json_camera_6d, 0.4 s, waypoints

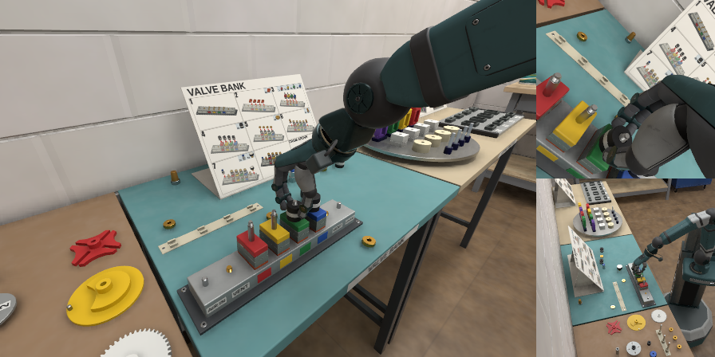R 46 49 454, 2 88 48, -62 -36 69, 23, tips 16 25 124, 25 63 126, 6 63 125. Base. Camera 360, -2 -88 -47
{"arm": {"position": [0.046, 0.049, 0.454], "rotation": [-0.783, 0.311, -0.539, -0.622, -0.365, 0.693], "gripper": 0.023, "thumb": [0.016, 0.025, 0.124], "index": [0.025, 0.063, 0.126], "middle": [0.006, 0.063, 0.125]}, "base": [0.000, 0.000, 0.000]}

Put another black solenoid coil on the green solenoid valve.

{"arm": {"position": [0.046, 0.049, 0.454], "rotation": [-0.783, 0.312, -0.538, -0.621, -0.365, 0.693], "gripper": 0.047, "thumb": [0.016, 0.015, 0.124], "index": [0.024, 0.077, 0.126], "middle": [0.006, 0.077, 0.125]}, "base": [0.000, 0.000, 0.000]}
